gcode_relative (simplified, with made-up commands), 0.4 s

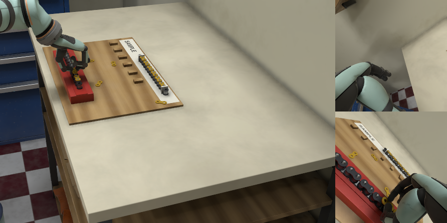R 348 -476 877, 2 -1 -100, 92 -40 2, 0, tips 15 29 90, 16 46 92, 5 37 57. L 466 -56 1175, 0 0 -100, -100 0 0, 81, tips 13 10 103, 18 -89 104, 3 -90 105. Camera -212 -1378 1426, 59 60 -54, 73 -69 4

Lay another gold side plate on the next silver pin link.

T1 G91 G1 X0.1 Y0.0 Z-4.6 A-0.1 B-0.5 C-0.5 S0.0
